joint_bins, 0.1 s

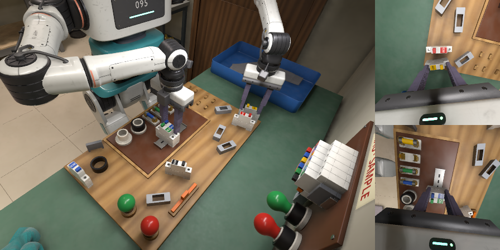R joints 90 33 -91 109 -91 89 -20, 416 -110 83, 0 0 -100, 100 9 0, 44. L joints 107 28 -121 78 -69 72 -21, 547 189 75, 0 0 -100, -90 -44 0, 57. Torso joints 323. Base. Camera 765 -440 613, -43 52 -74, 71 70 8

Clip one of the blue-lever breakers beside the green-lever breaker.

128 128 128 128 128 128 128 117 128 128 128 128 128 128 128 35 128 128 128 128
